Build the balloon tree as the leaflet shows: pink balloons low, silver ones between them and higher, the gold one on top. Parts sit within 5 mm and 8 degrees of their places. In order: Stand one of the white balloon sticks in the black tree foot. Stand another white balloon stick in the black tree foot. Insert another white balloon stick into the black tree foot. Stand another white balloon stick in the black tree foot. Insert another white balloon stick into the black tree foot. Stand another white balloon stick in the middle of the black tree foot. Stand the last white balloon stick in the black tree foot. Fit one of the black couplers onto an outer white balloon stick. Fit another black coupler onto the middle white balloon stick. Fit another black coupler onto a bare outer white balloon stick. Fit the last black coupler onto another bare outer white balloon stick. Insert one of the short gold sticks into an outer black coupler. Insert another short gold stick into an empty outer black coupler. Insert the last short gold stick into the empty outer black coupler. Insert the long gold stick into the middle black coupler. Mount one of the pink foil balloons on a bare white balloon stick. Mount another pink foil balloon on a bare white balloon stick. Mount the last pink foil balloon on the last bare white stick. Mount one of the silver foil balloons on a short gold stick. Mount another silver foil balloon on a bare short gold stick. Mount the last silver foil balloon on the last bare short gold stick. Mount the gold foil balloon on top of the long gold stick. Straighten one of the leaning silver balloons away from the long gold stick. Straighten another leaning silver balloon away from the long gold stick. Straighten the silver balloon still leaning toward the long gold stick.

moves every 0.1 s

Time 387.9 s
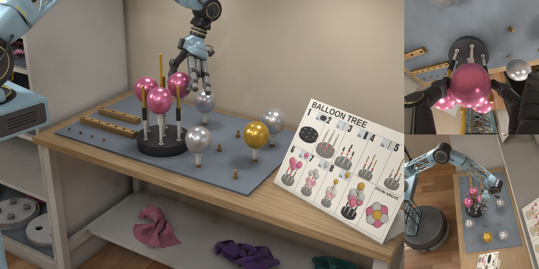C526 R479669707467590473562500422083t500443675i530620661m500550678r470620661e418549671

hold
hold
R499505500
R499509500
R499510500
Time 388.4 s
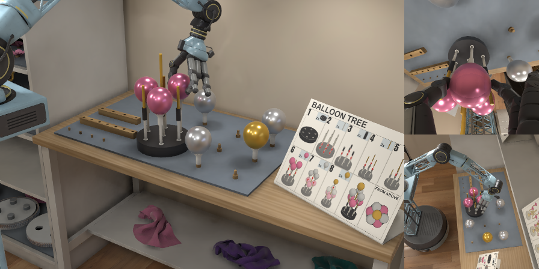C526 R479671707467591474562500422083t500443675i530620661m500550678r470620661e419550671

R500508500
R500506500
R500505500
hold
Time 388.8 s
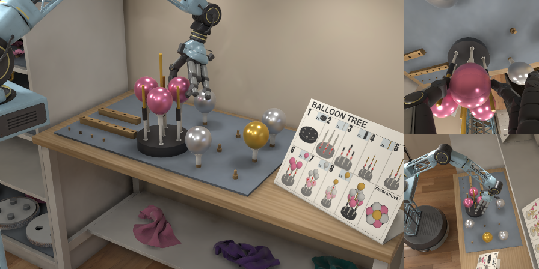C526 R479674707467591474562500422083t500443675i530620661m500550678r470620661e419551672

hold
hold
Ri500502499r500502499
Ri500501500m500499500r500501500
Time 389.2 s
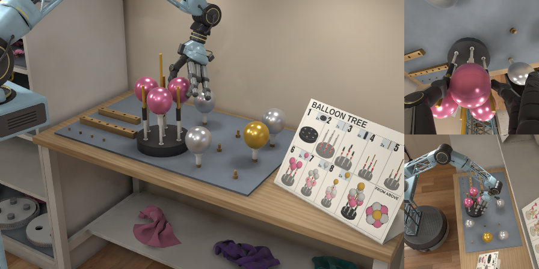C526 R479674707467591474562500422083t500443675i530621661m500550678r470621661e419551672

Rt500499500m500501500
hold
Rt500498500i500499501m500502500r500499501
Rt500498500m500502500
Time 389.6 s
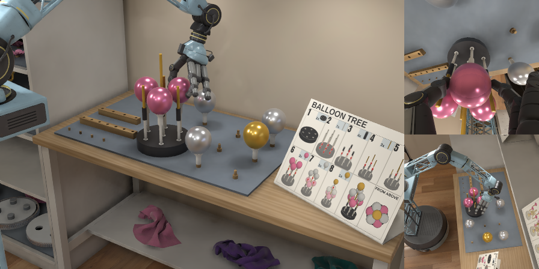C526 R479674707467591474562500422085t500442675i530621661m500551678r470620661e419551672

Rt500495500m500506500
Rt500492500i500502498m500510500r500502498
Rt500491500i500503497m500511500r500503497
Rt500495500r500504497
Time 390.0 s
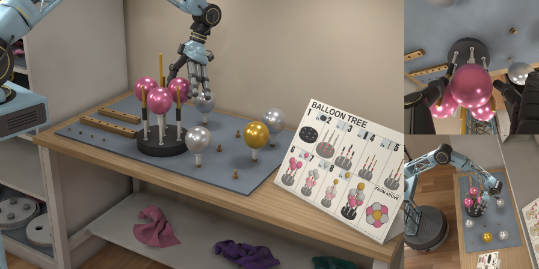C526 R479674707467591474562500422100t500436676i530620661m500560678r470620661e419551672

Ri500505496r500505496
hold
hold
hold
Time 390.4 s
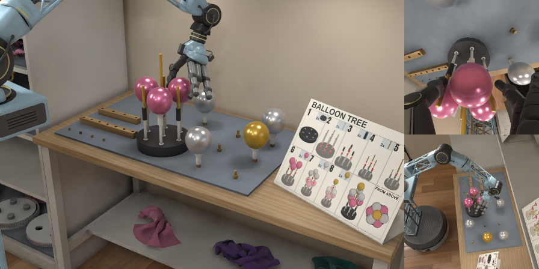C526 R479674707467591474562500422105t500434676i530624657m500563678r470623658e419551672

Rr500502498
hold
hold
hold
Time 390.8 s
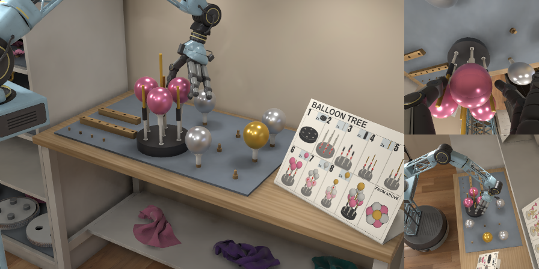C526 R479674707467591474562500422105t500434676i530625657m500563678r470623659e419551672

R500496500
R500488500
R500479499
R500472499
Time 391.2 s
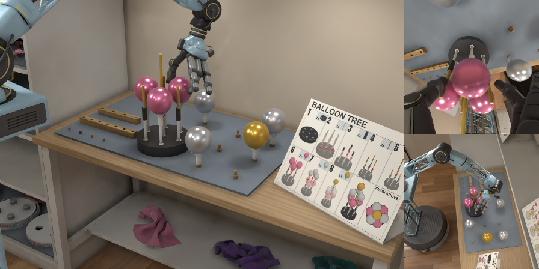C526 R479668707467591474562500422105t500434676i530625657m500563678r470623659e418549671

R502465495500501501500
R504458488500502501500
R508458476500503500500
R513465464500503500500
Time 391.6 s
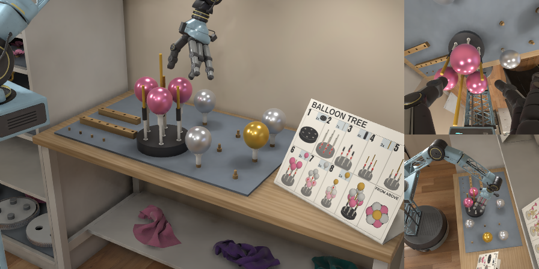C526 R481654703466591475560500420105t500434676i530625657m500563678r470623659e416539665

R517479454500504500500
R519493449499504501500
R517505449499504501500
R517515450499504500500
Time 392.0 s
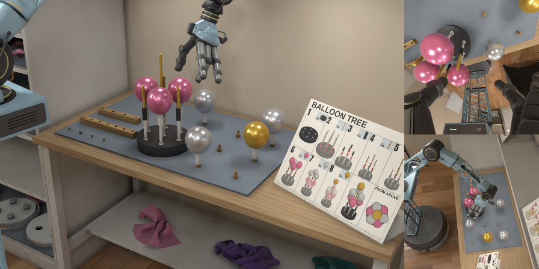C526 R488649683464590477556500417105t500434676i530625657m500563678r470623659e420533657

R516525453500504500500
R515532458500504500500
R513540465500503500500
R510545471499503499500
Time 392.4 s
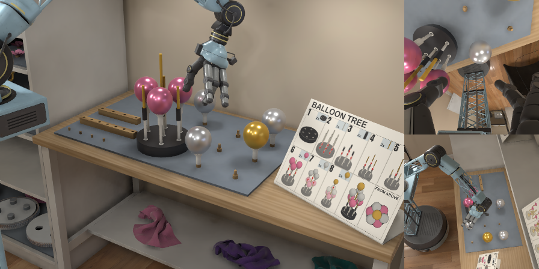C526 R495664664462590479550501414105t500434676i530625657m500563678r470623659e428536653

R507547478499502499500
R505546484500502499500
R503541491
R502533495
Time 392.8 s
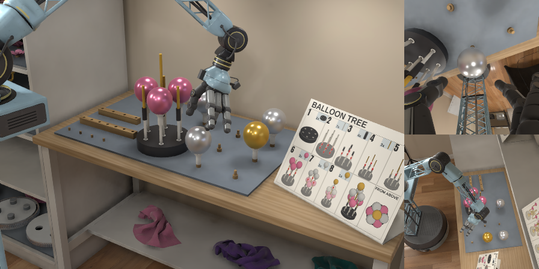C526 R497683658462590480548500412105t500434676i530625657m500563678r470623659e436545654

R500524499
R499516500
R500509500
hold
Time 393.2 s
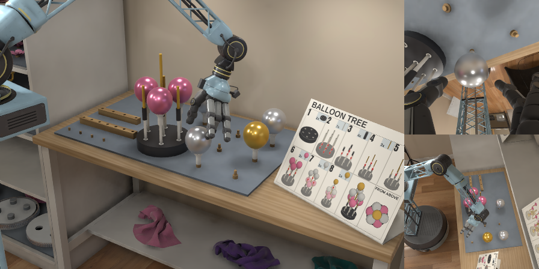C526 R497689658463591480548500412105t500434676i530625657m500563678r470623659e438550655

hold
hold
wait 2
R500506500t500504500m500497500r500502498
R499512500t500507500m500493500
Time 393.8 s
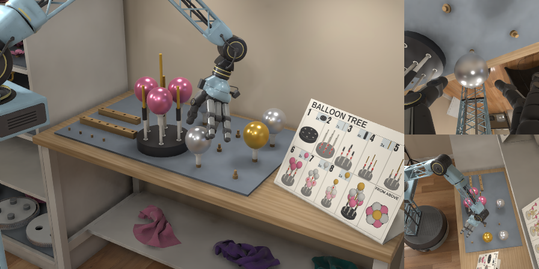C526 R497689658463591480548500412105t500435676i530625657m500563678r470623659e438550655

R499517500500501500500t500511500m500490500
R499518500t500501500i500499501m500497500r500502498
R499517499t500503500i500496503m500494500r500499500
R500515499t500497500i500499500m500498500r500503497
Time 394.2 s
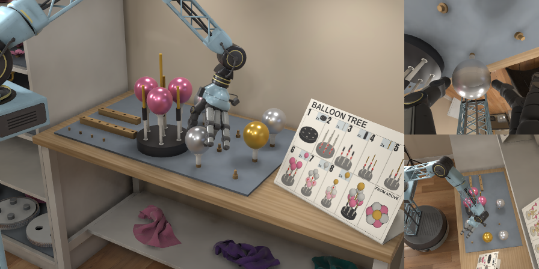C526 R497697658463591480548500412092t500441676i530624658m500556678r470621660e440555656

R500510500500500500500t500502500i500501499m500496500
R500506500t500503500m500498500
R500503500t500505500
hold
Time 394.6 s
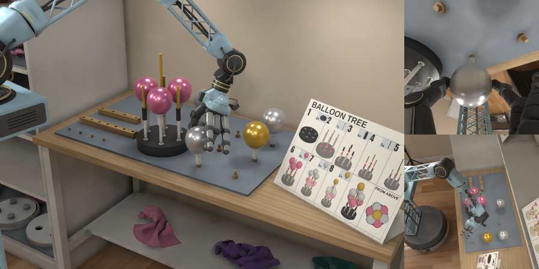C526 R497700658463591480548500412087t500442676i530625657m500553678r470621660e441557657

Rt500501500i500499501m500495500r500503497
Rt500504500i500494505m500490499r500500499
Rt500507500i500493506m500486499r500496504
Ri500493506r500493505
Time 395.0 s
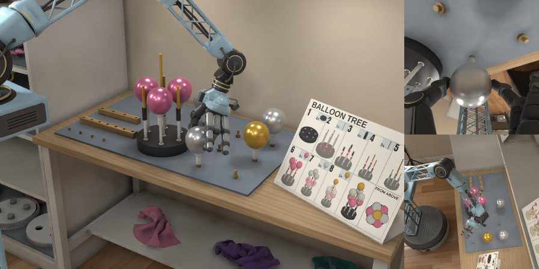C526 R497700658463591480548500412084t500443676i530621660m500550678r470618663e441557657

Rt500508500i500492506r500493505
Rt500506500i500492506m500492500r500493505
Rt500505500i500492506m500495500r500492505
Rt500503500i500492505m500497500r500496502
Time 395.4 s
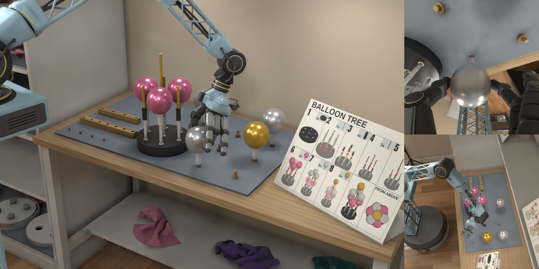C526 R497700658463591480548500412082t500443676i530613666m500549678r470611668e441557657

Rt500502500i500497502r500500499
R500499500t500501500i500502498m500498500r500504497
R500492500i500507495m500499500r500507496
R500483500i500508494r500508495
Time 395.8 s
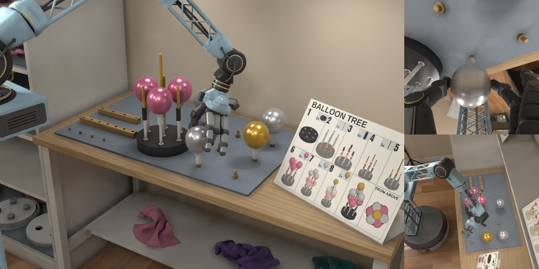C526 R497699658463591480548500412083t500444676i530611668m500550678r470611667e441556656

R500472500500499500500i500507495m500499500r500507495
R500465500500498500500i500506496r500505496
R499457501500496500500i500505497r500504496
R498450503500494500500i500503497m500499500r500504497
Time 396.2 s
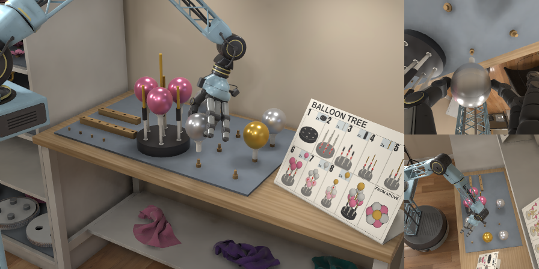C526 R497685658464591479550500413083t500444676i530620662m500550678r470618662e436547655

R497444506500491501500i500502498
R496443507499488501500i500503498r500502498
R495444510499486501500e474472499
R493446512499484501500m500498500
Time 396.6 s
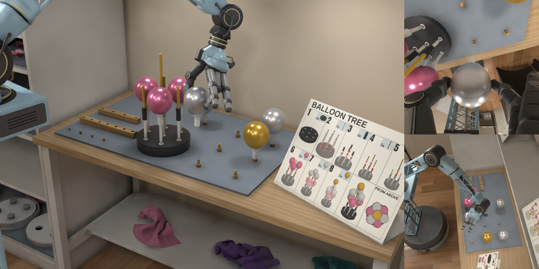C526 R496662661467591474563500423083t500444676i530621661m500551678r470621660e427534652

R492451514499482500500i500501499r500501500
R491458515499481500500i500498501r500499501
R490464517500480501500
R490469517500481501500
